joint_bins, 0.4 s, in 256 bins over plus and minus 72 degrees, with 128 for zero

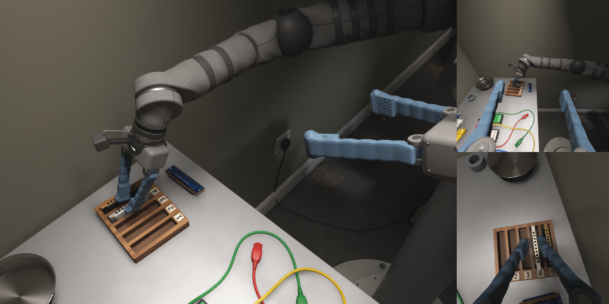R joints 75 10 -72 52 -134 78 -19, 760 -14 53, 36 27 -89, 60 -80 0, 21. L joints 64 59 -15 143 -116 91 -4, 404 144 415, 60 -67 -44, -78 -61 -13, 124. Camera 581 521 805, -4 -66 -75, -100 7 -1

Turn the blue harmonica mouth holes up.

120 155 133 174 124 123 143 120 128 128 128 128 128 128 128 255
